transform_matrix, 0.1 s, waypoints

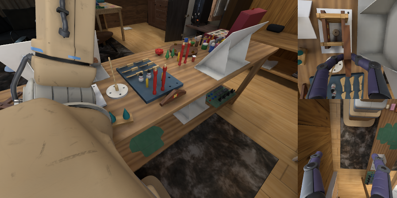R 365 -178 211, 0 0 -100, 0 100 0, 126, tips 0 -74 146, 0 74 147. L 102 659 211, -17 9 -98, 0 100 9, 11, tips 0 15 144, 0 -13 145. Base. Head 55 45. Camera 83 68 443, 40 58 -71, 82 -57 0
right matrix: -1.000 0.001 -0.002 0.365 0.001 1.000 0.000 -0.178 0.002 0.000 -1.000 0.211; gripper: 0.126; thumb: 0.000 -0.074 0.146; index: 0.000 0.074 0.147
left matrix: -0.986 0.003 -0.169 0.102 -0.012 0.996 0.087 0.659 0.168 0.087 -0.982 0.211; gripper: 0.011; thumb: 0.000 0.015 0.144; index: 0.000 -0.013 0.145
base: 0.000 0.000 0.000
head: 0.961 0.786

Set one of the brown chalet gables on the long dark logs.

right matrix: -1.000 0.001 -0.003 0.366 0.001 1.000 0.001 -0.177 0.003 0.001 -1.000 0.211
left matrix: -0.985 0.004 -0.172 0.102 -0.012 0.996 0.092 0.659 0.172 0.093 -0.981 0.210; gripper: 0.000; thumb: 0.000 -0.006 0.133; index: 0.000 0.020 0.126
base: -0.057 -0.004 0.002
head: 0.947 0.785
